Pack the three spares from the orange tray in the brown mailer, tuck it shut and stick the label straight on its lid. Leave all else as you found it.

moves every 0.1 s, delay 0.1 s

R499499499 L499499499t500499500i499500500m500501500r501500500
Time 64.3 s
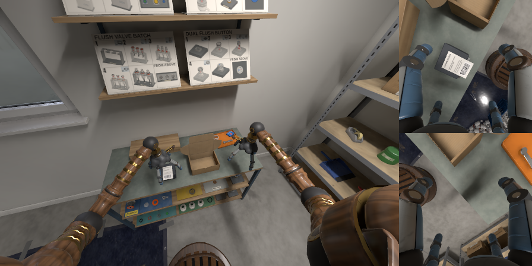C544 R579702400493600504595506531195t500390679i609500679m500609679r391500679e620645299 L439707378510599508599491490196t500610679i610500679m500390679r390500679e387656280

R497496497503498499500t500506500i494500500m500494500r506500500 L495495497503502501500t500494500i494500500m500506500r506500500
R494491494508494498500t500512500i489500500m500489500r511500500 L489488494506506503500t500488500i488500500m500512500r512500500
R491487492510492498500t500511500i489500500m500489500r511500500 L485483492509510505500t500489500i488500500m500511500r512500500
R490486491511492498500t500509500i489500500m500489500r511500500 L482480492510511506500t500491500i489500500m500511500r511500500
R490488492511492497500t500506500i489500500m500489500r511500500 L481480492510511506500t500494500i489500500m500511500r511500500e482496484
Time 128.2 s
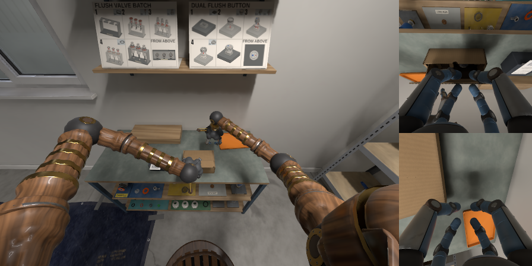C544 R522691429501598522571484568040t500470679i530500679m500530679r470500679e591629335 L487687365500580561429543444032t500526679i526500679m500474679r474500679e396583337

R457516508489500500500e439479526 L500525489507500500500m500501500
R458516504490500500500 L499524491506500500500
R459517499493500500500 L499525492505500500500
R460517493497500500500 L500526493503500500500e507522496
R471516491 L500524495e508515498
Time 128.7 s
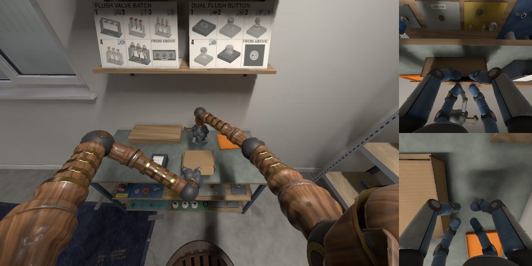C544 R498701433500600500571500570040t500470679i530500679m500530679r470500679e559619348 L488701360501571570429550450032t500526679i526500679m500474679r474500679e401598335

R485514491 L500521496
R495514491 L501519498502500500500
R499514492 L501518500505500500500
R501509495 L500518504510500500500
R501503498 L500516507513500500500
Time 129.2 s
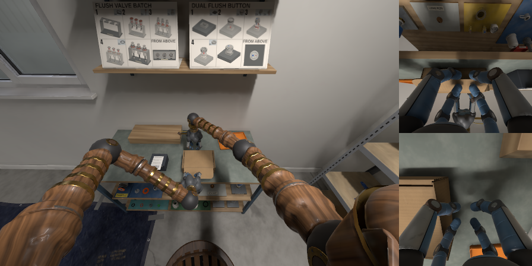C544 R489709429501600500571500570040t500470679i530500679m500530679r470500679e552622346 L488712360500568574429552452031t500526679i526500679m500475679r474500679e405607334

L500511510510500500500e505519493
L500504515506500500500e494515491
L499495515m499498501e490505494
Rt500499500 L499486513r498498501e492492501
L500477510498500500500e491482506
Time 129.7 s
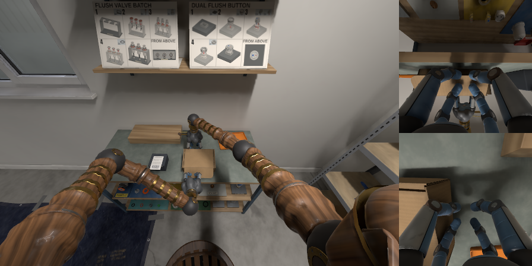C544 R489710429500600500571500570039t500471679i530500679m500530679r470500679e551622346 L488716365500556583429559460030t500526679i528501679m501477678r476501678e406617329

L499470508496500500500t500499499i497498499m498496502r497498501e488476507
Rt500497501 L499468507494500500500i496497499m498495503r497497502e487471508
R500500495501499500500t500496501r498498501 L499467508492500500500t500497498i495496498m497494503r496497502
Rr497497501 L500468509491500500500m497494503r496498502
Rt500499501r496496502 L500471510493500500500i496496498m500498500r499500500
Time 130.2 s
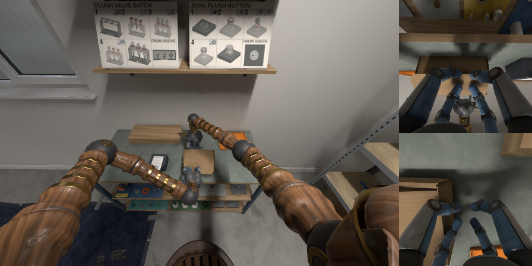C544 R489710429500600499571500570040t500470679i530500679m500530679r473502678e551622346 L488702367501564577429555455033t500526679i527502679m500474679r475500679e400604333

R500500497 L500481512501499500500t500500501i497496499m501501499e498485504
Rt500501500r495495502 L499491512510499501500m501502499r501501500
R500500497 L500501511513500501500
Rr495495501 L500508510511500500500i498496500m501502500
Rr495494501 L499515511
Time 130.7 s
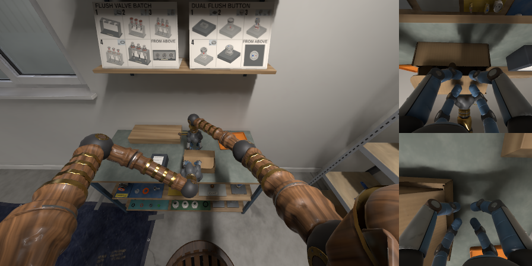C544 R489710429500600500571500571040t500470679i530500679m500530679r472502679e551622346 L488695372501560580429556458033t500525679i525501679m499473679r474500679e399600334

Rr494494501 L499521511500499500500e506509499
L499522508497499500500i496495498e504506500
Rr494494502 L500521501495500500500i500501500r499499500e501506498
Rr494494502 L500517498495500500500i502503500m500497501e501506498
L500512499
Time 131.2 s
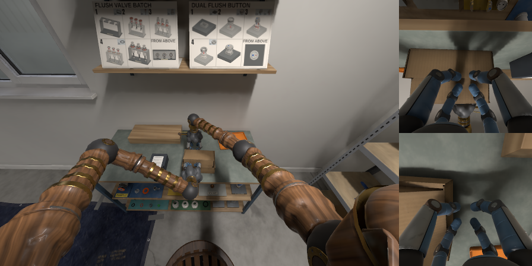C544 R489710429500600500571500571040t500470679i530500679m500530679r471501678e551622346 L488705376500560580429557458029t500525679i524497678m500477678r475501679e402606333

L500506500m499495501
Lm501496502
Rr494494502
Lr501503501
R500499497 Lm501497502
R500489498 Lr501504501
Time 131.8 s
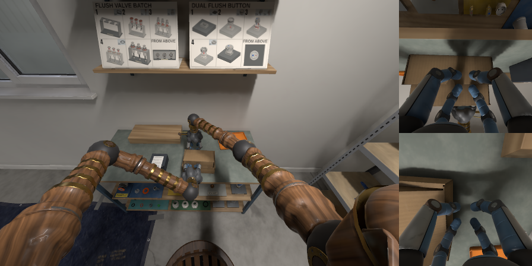C544 R490710429500600500570500571040t500470679i530500679m500530679r470501679e552622346 L488708375500561580429556457031t500525679i526500679m499475678r473497679e402607333

R500478499500501501500 Lr501505500
R504472495502501505500r496495501e524499501 Lm502496501
R509471489503501509500r503503499 Lm502497501
R513472483503502512500r504505499 Lr503507499
R517476476503502514500r504505499
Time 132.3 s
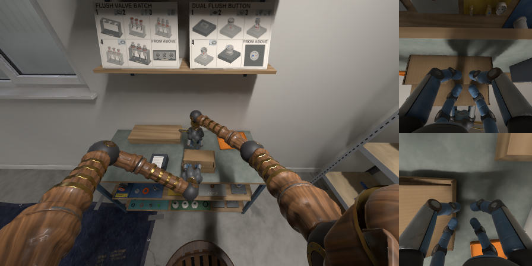C544 R491699427493600503571503570040t500470679i530500679m500530679r466495680e564624345 L488708376500561580429556457032t500525679i526500679m500474679r473497679e403608333

R520479471504501515500 L500502500r503508499
R521482466504501515500e546535461
R522484463503502516500e541536454 Lr504508499
R523487462503502517500e533538447 Lr504509499
R522491462503501516500e523537444 Lm502497501
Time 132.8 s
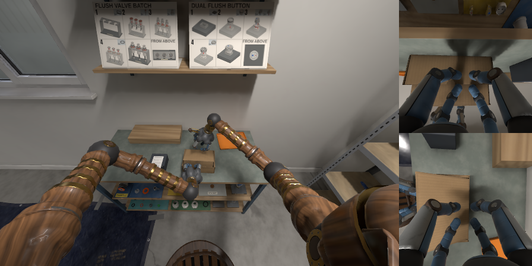C544 R500687411466593513571516569040t500470679i530500679m500530679r469500679e590643325 L487708376500561580429556457032t500525679i526500679m500474679r473498679e402607333

R519497464502500511500e513532449 Lr505509499
R515503468501500507500e505525459
R507510479 Lr506509498
R500514489 L498502501
R498511495 L496496502499504500500m501498501r506510498
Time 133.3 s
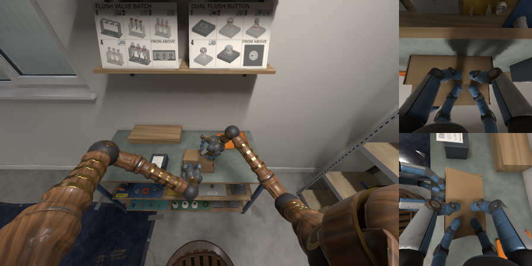C544 R509686395450584518568526569040t500470679i530500679m500530679r469500679e597659299 L487708376500560580429556457033t500525679i526500679m501474679r473499680e402607333

R499505496 L495491501499506500500r506510498
R500504496 L495488492499504499500m499498501r504508498
R499506495r499500500 L494487481t500503500i503500501m498496501r497498500e489491499
R499510492 L482489477499499498500t500509500i508500501m498493500r488493501e482493495
R499515490r498500500 L470492479499496496500t500514499i513500500m499488499r482493501e470494489
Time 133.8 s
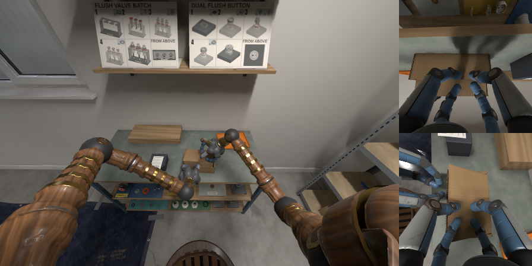C544 R509691393450585517568526569040t500470679i530500679m500530679r471500679e596661295 L486704372505561579427556461035t500526679i526500679m501472680r478508677e397602333

R499519491 L462493485498493492500t500511500i511500500m499490499r485495501e460496481
R498519493r496500501 L459494490498491489500t500506500e454495476
R499515495 L458494493497490488500e454493473
R500510497r495500502 L459493495497490488500r499500500e455491471
R500505499 L458493496497489488500e457490469
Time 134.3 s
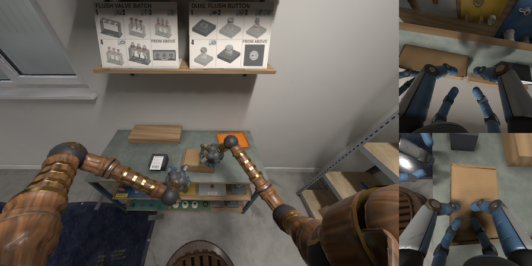C544 R508700389450585517568526569040t500470679i530500679m500530679r472500677e593665289 L466700365505564577442564450060t500539679i539500679m500461679r460500679e376599322

R500499499r495500503 L459493496497489488500e458490466
R500490499 L459493496497489489500e460489465
R501484501t500504500i496500500m500496500r501500501 L459493497497489489500e463487464
R505483509499500498500t500505500i495500500m500495500r507500499 L459492497497490489500e465485462
R508485519499500496500t500505500i494500500m500495500r508500499 L459492498498489489500e468485462
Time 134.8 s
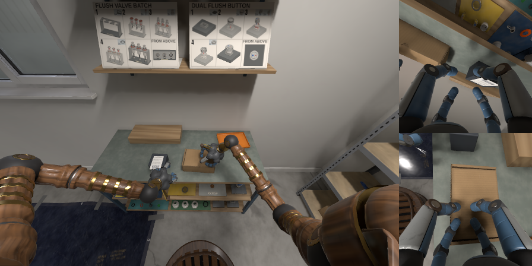C544 R509697390450585517568526569039t500471679i529500679m500529679r468500680e594665290 L443696363503568573470571436060t500539679i539500679m500460679r460500679e353593303

R512488530498500493500t500505500i494500500m500495500r507500499 L460493499498489489500e472487462
R515490536497500491500t500505500i494500500m500495500r506500500 L462493499497490490500e476486464
R514491537497500492500t500502499i497500499m500498499r503500499 L469494498498494493500e482485472
R513491533498500493500t500507497i489500495m500489495r511500495 L478495498500497497500
R510492524499500494500t500501500i499500500m500498500r502500500 L489497499
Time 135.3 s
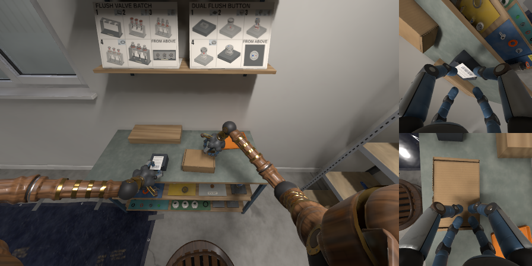C544 R515692406462592512571521568024t500479679i521500679m500522679r478500679e598650312 L422693363503571571496571429060t500539679i539500679m500460679r460500679e338585283

R507495515500500496500t500505498i493500497m500493497r507500497 L498498499500500500500
R504497507t500509495i487500493m500488493r513500493
Rt500499501i503500501m500502501r498500501
Rm500506504
hold
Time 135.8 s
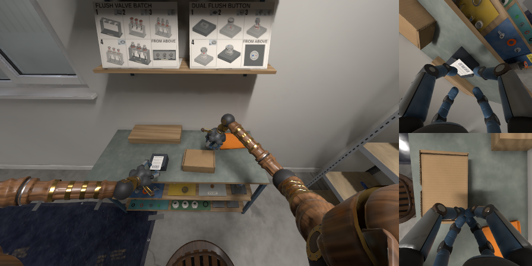C544 R519689414467594511572517567007t500486675i511500675m500513674r488500674e598643320 L419692362503571571497571429060t500539679i539500679m500460679r460500679e337584281

Rr496500502
R501500499
hold
R502499498 L502499500
hold
hold
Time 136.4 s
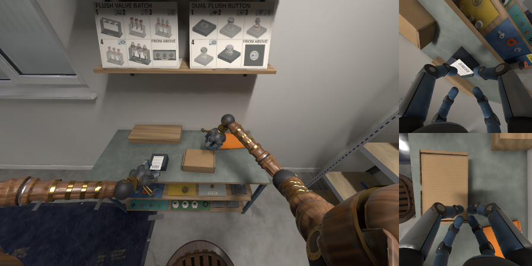C544 R519690414467594511572517567019t500481679i520500678m500519679r481500679e598644320 L419692363503571571497571429060t500539679i539500679m500460679r460500679e337584281

hold
Lt500505501i508500502m500495501r493500502
Lt500523505i536500506m500478505r470500506
Lt500547505i568500500m500454505r438500502
Lt500558500i591500480m500443500r411500483
Lt500544496i564500480m500450495r424500474
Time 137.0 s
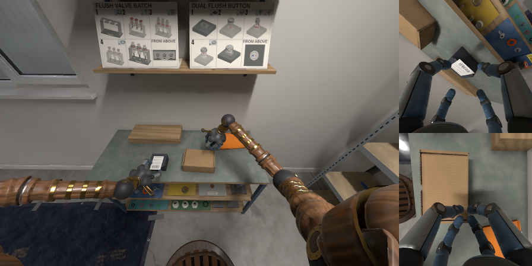C544 R519690414467594511572517567019t500481679i520500678m500519679r481500679e598644320 L419692363503571571497571429104t500563684i572500686m500440684r432500685e337584281

Lt500525495
Lt500512496i516500489m500487496r480500485
Li512500490
hold
Lt500498500m500501500r499500499
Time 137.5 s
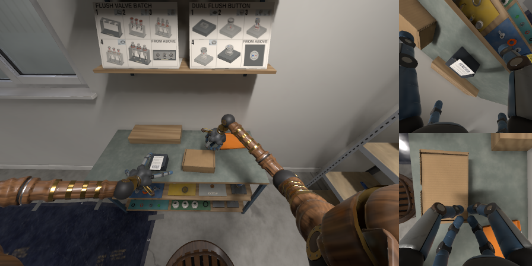C544 R519690414467594511572517567019t500481679i520500678m500519679r481500679e598644320 L419692363503571571497571429196t500611679i643500661m500391679r355500658e337584281

L501501500501500500500t500490500m500506500
L501503501502500500500t500486500m500512500
L501504501502500500500t500488500m500512500
L500504502503500500500t500492500m500511500
L500504503503500500500t500495500m500511500
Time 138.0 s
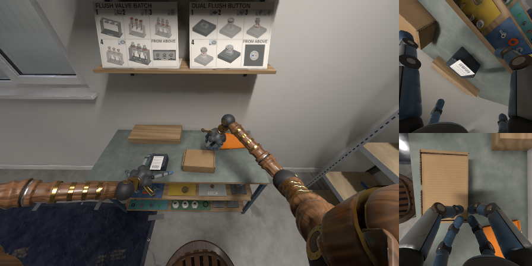C544 R519690414467594511572517567019t500481679i520500678m500519679r481500679e598644320 L420694363503569572497572431177t500598679i641500662m500402679r354500657e337587280

L501505502503500500500t500496500m500511500
L501505502503500500500t500495500m500511500
L500504502503500500500t500493500m500511500
L501505502503500500500t500492500m500511500e502509500
L501506502503500500500t500492500m500512500
